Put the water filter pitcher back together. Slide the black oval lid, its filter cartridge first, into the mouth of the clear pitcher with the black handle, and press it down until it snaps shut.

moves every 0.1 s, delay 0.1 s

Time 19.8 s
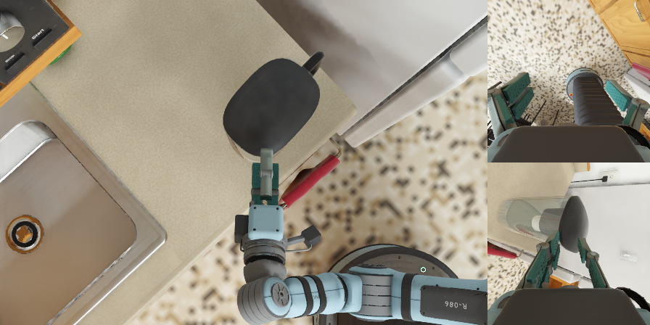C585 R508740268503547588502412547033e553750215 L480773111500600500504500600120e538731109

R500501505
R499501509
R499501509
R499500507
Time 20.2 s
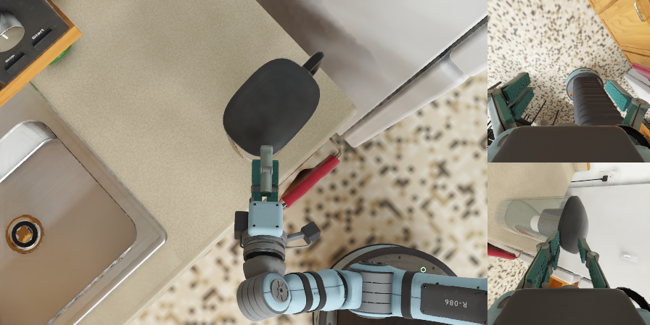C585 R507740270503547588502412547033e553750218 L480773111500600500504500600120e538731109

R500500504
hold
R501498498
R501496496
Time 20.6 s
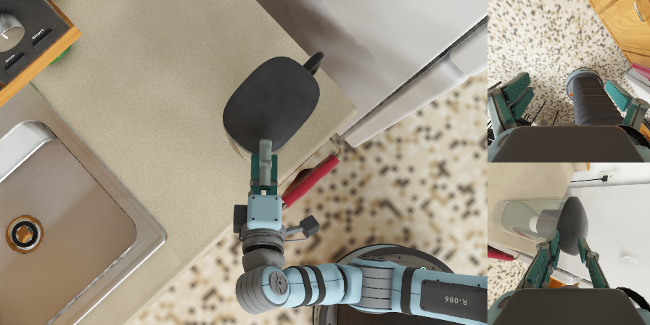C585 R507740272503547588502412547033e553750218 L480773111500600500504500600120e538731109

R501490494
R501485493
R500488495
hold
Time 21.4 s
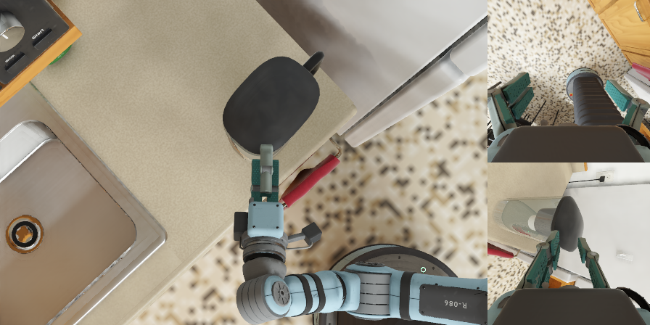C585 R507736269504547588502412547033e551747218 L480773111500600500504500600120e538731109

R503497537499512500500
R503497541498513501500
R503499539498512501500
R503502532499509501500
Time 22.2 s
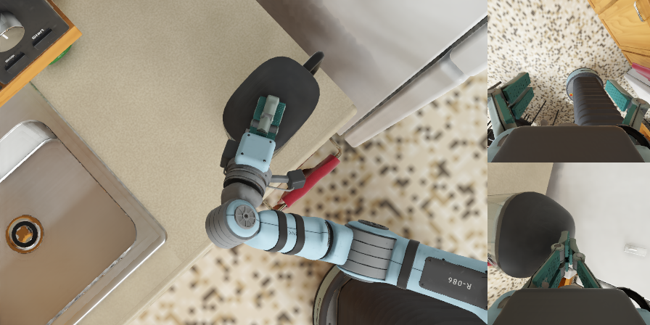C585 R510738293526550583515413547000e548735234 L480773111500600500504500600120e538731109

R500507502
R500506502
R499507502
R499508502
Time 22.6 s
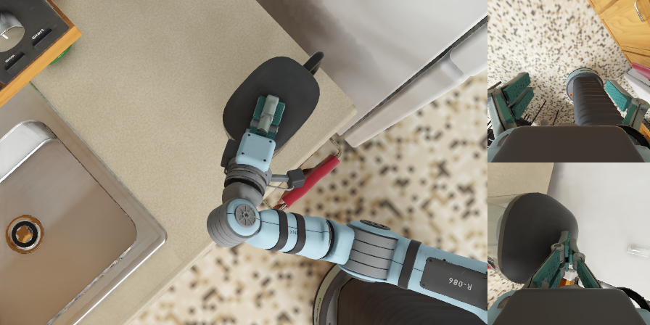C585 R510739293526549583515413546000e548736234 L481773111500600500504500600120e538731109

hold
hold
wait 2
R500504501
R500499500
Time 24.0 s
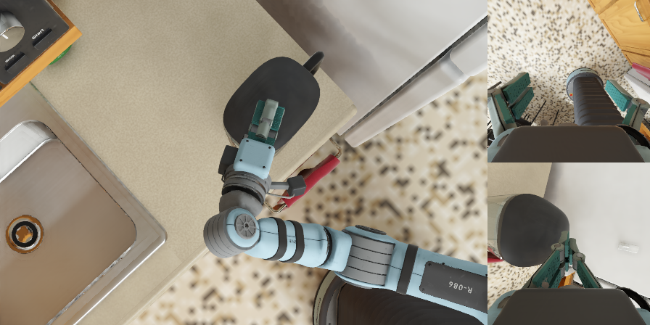C585 R509731290526550583515413547000e546731232 L480773111500600500504500600120e539731109

R497493488502500499540
R493486474505500498540
R490480464507500498540
R488478460507500498540
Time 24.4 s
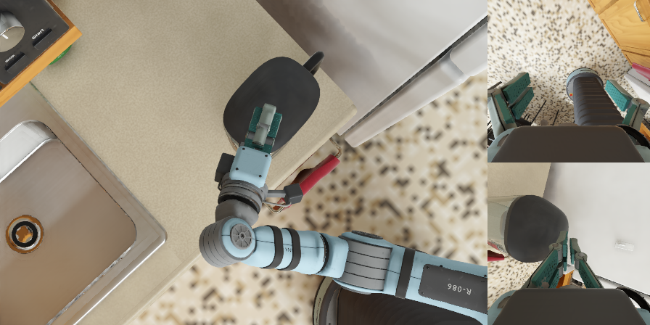C585 R507727284526546585513411544019e543729225 L480773112500600500504500600120e538731109

R488479461507500498540
R490481465506500498540
R492484472505500499537
R494488479504500499500
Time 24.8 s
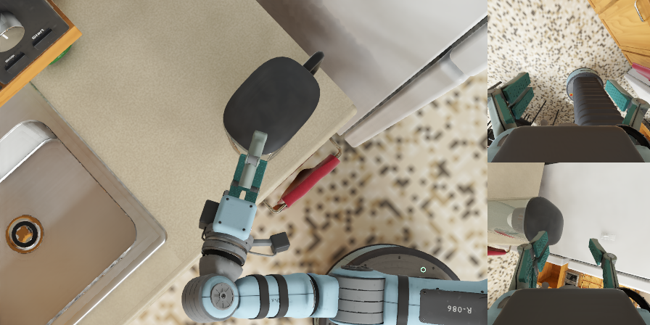C585 R502719268527537589511407535092e541722214 L480773111500600500504500600120e538731109

R497493489
hold
R500500500500500500500
hold
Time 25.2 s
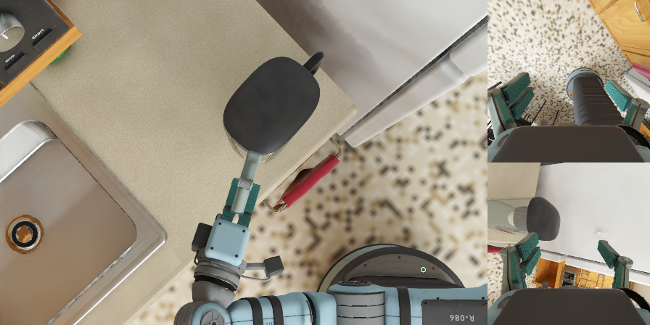C585 R501716263528534590510406532100e540720212 L480773111500600500504500600120e538731109

hold
hold
hold
hold
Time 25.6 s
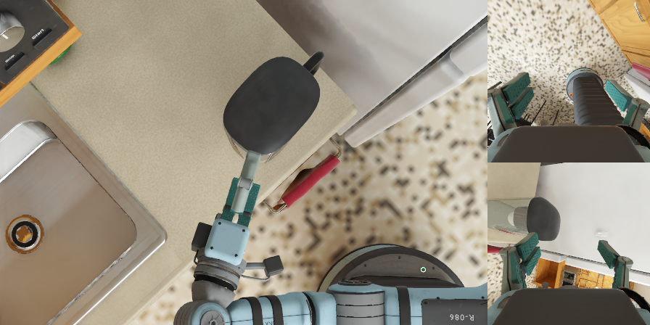C585 R501716264528534590510406532100e540720212 L480773111500600500504500600120e538731109

hold
hold
hold
hold
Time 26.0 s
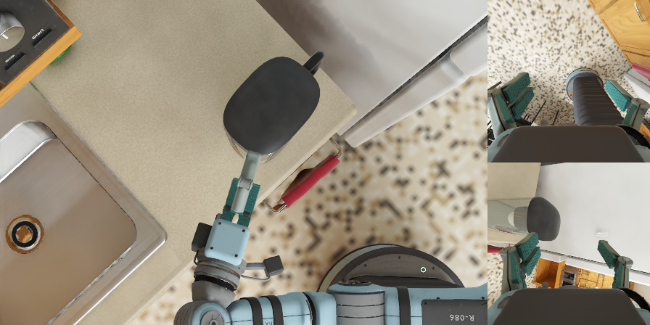C585 R501716264528534590510406532100e540720212 L480773111500600500504500600120e538731109

done
